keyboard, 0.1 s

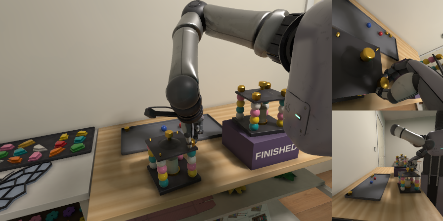R 47 286 480, 0 100 0, 35 0 94, 18, tips 12 23 104, 19 54 105, 5 52 105, -8 34 49. Base. Camera 1239, -3 36 93, 100 9 0

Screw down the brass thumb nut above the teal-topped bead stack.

> a1 e9 x15 thumb 0 2 -1 index 0 -2 -1
